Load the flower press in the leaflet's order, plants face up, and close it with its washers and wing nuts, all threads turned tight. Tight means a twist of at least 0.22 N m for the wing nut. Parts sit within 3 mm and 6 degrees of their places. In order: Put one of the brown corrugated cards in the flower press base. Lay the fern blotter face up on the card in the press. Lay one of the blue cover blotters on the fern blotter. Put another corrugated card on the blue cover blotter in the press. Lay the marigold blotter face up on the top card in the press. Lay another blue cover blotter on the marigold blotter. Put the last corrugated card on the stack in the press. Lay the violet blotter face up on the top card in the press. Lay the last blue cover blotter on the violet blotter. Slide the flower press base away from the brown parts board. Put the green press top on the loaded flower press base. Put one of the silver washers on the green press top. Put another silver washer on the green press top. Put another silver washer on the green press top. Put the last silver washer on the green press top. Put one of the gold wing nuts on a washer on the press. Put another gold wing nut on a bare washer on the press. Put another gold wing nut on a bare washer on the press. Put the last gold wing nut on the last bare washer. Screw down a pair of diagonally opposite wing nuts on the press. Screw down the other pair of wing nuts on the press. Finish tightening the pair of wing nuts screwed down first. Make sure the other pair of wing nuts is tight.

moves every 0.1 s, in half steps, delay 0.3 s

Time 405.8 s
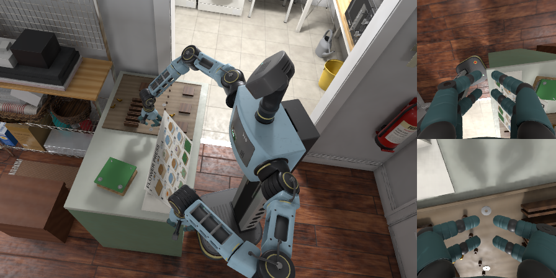C555 R446821490500600500404500528018t519483609i519517609m481517609r481483609e501717512 L499750330501600500403501524015t518515631i519484631m481485631r481516631e558689281

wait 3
R502498496
hold
hold
R501498497
hold
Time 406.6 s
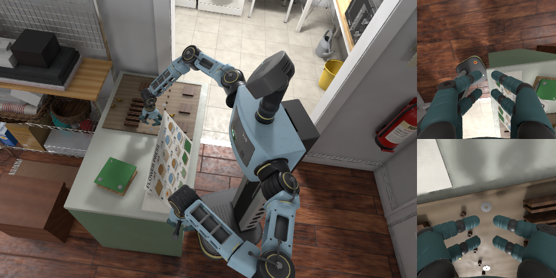C555 R446822491500600500404500528018t519483609i519517609m481517609r481483609e501717512 L499750330501600500403501524015t518515631i519484631m481485631r481516631e558689281

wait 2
R503518501
R504536502
R504552502
R503556501
R503548501
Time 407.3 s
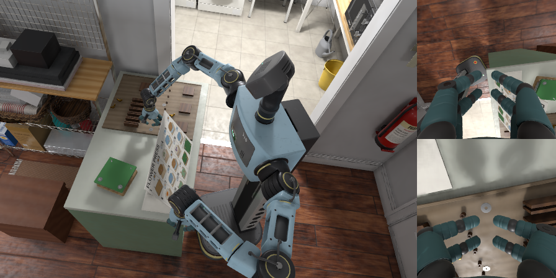C555 R446822491500600500404500528018t519483609i519517609m481517609r481483609e501717512 L499750330501600500403501524015t518515631i519484631m481485631r481516631e558689281

R504534500
R502518499
Rt500505500i500495500m500495500r500505500
hold
Rt500505500i500495500
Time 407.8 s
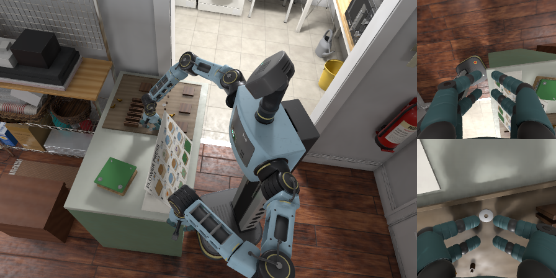C555 R446831491500600500404500528018t519483609i519517609m481517609r481483609e498723507 L499750330501600500403501524015t518515631i519484631m481485631r481516631e558689281

Rt500505500i500495500m500495500r500505500
Rt500499500i500501500r500505500
Ri500500499m500495501
Rt500499499i500500499m500495500r500505500
Rm500495500r500505500
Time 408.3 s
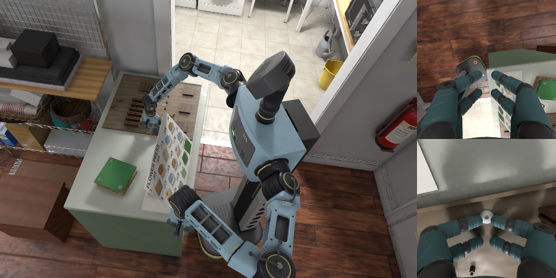C555 R446833491500600500404500528010t519487609i519514609m481512609r481488609e498723507 L499750330501600500403500524015t518515631i519484631m481485631r481516631e558689281

Rt500501500i500499500m500500499r500501500
Rt500503499i500496498m500498498r500502498
Rt500504498i500495497m500497497r500503497
hold
hold
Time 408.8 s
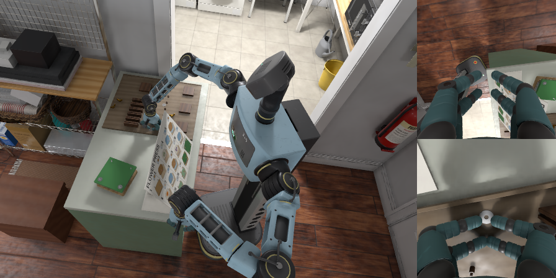C555 R446833491500600500404500528011t519487609i519513609m481507609r481494609e498723507 L499750330501600500403501524015t518515631i519484631m481485631r481516631e558689281

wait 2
R503498501
R503492501
R502476499
R501456497
R498432485500498500500
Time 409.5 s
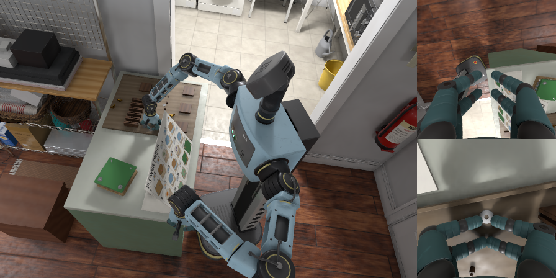C555 R446833491500600500404500528010t519487608i519513608m481506608r481494608e498723507 L499750330501600500403501524015t518515631i519484631m481485631r481516631e558689281

R497412467500496500500
R489400434500492500500e497458511
R479398403502490499500
R471416370501486497500
R465440348501484497500
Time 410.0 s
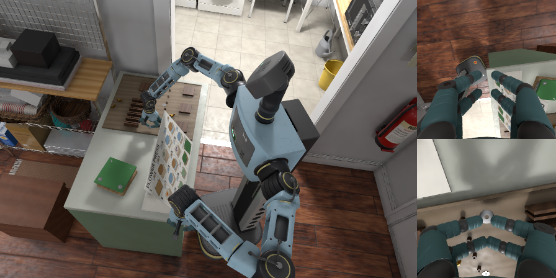C555 R446824489500600500404500527010t519487608i519513609m481506608r481494608e500719510 L499750330501600500403501524015t518515631i519484631m481485631r481516631e558689281

R463466333500482500500
R461484325500482500500
R462494323498482501500
R465502325498482501500
R467512336498482501500
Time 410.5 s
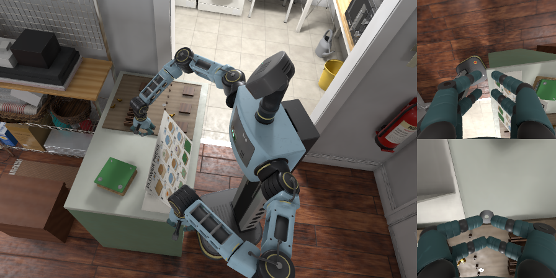C555 R439809462500600500401500517010t519487608i519513609m481506608r481494608e493715504 L499750330501600500403501524015t518515631i519484631m481485631r481516631e558689281

R471522350498484501500
R478524381499488503500
R484522414499490503500
R492514451
hold
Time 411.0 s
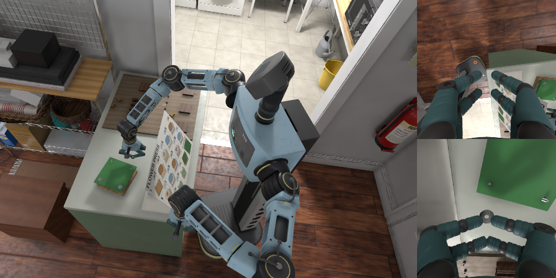C555 R432811430501600500400501505010t519487608i519513609m481506608r481494608e481721481 L499750329501600500403501524015t518515631i519484631m481485631r481516631e558689281

R500502493
hold
hold
hold
hold
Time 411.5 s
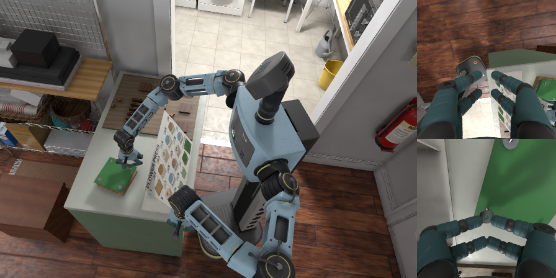C555 R430814421500600500400500502010t519487608i519513609m481506608r481494608e479724469 L499750329501600500403501524015t518515631i519484631m481485631r481516631e558689281

hold
R502498503
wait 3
R501500502
R502504503
R502508503
R504510502
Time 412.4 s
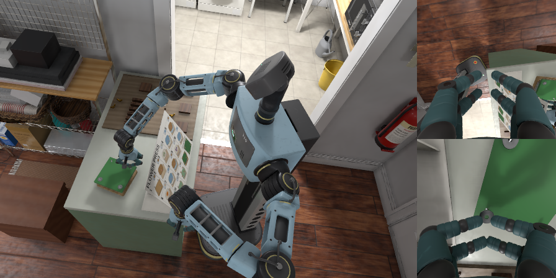C555 R430814421500600500400500502010t519487608i519513609m481506608r481494608e479724470 L499750329501600500403501524015t518515631i519484631m481485631r481516631e558689281

R504512502
R504512502
R504514502
R504514502
R503514501
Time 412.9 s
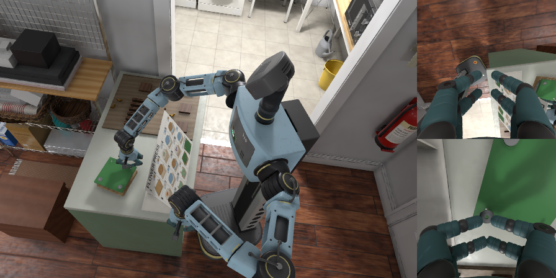C555 R430815421500600500400500502010t519487608i519513609m481506608r481494608e479725469 L499750329501600500403501524015t518515631i519484631m481485631r481516631e558689281

R501512502
R501512502
R501512502
R503512501
R503510501
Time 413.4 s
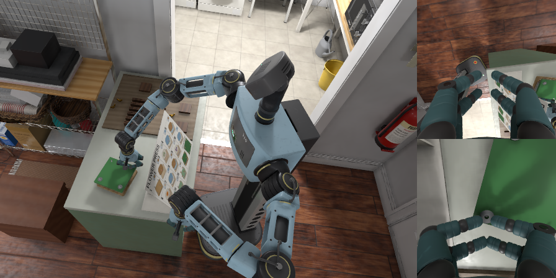C555 R430818421500600500400500502010t519487608i519513609m481506608r481494608e480727468 L499750329501600500403501524015t518515631i519484631m481485631r481516631e558689281

hold
hold
R502498503
hold
hold
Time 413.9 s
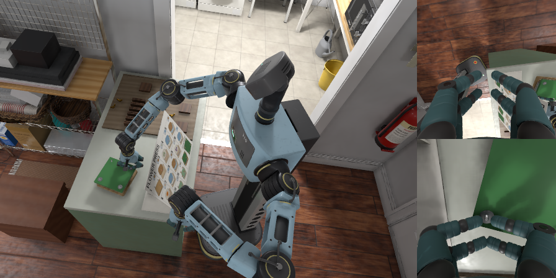C555 R430821421500600500400500502010t519487608i519513609m481506608r481494608e480728466 L499750329501600500403501524015t518515631i519484631m481485631r481516631e558689281

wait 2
Rt500501499i500497498m500499499r500501499
Rt500501500i500501500m500499500r500499500
Rt500498500i500502500m500502500r500498500
Rt500495500i500505500m500504500r500496500
Rt500494500i500505500m500511500r500490500
Ri500503500
Rm500508501r500492501
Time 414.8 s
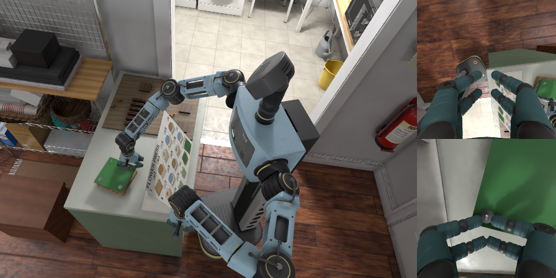C555 R430820422500600500400500502011t519487608i519514609m481507608r481493608e480728467 L499750329501600500403501524015t518515631i519484631m481485631r481516631e558689281

hold
hold
hold
R503494501
R503488501
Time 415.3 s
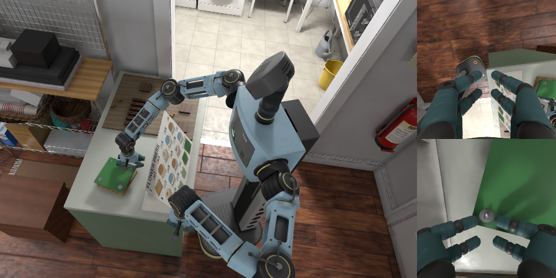C555 R430820422500600500400500502021t519481609i519518609m481518609r481482609e480728467 L499750329501600500403501524015t518515631i519484631m481485631r481516631e558689281

R504470507500502500500
R507450519
R516440551500508500500t500501500i500499499m500498499r500502499
R528444593500514500500t500502499i500496498m500496498r500504498e508452600
R539456632501520497500t500501500i500499500m500499500r500501500e528454625
R545468657499524498500t500502499i500497499m500497499r500503499
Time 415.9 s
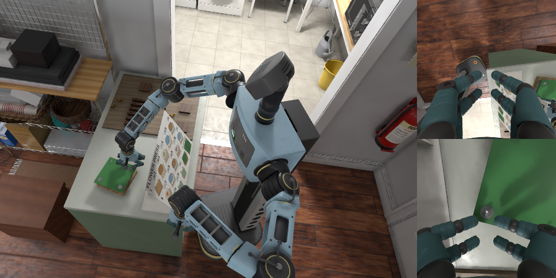C555 R430817422500600500400500502021t519481609i519518609m481518609r481482609e480726469 L499750329501600500403501524015t518515631i519484631m481485631r481516631e558689281

R549478669501526497500t500500501i500501501m500501501r500499501
R550488673501526497500i500501501
R551494675501526497500
R551498675501526497500
R552498676501526497500
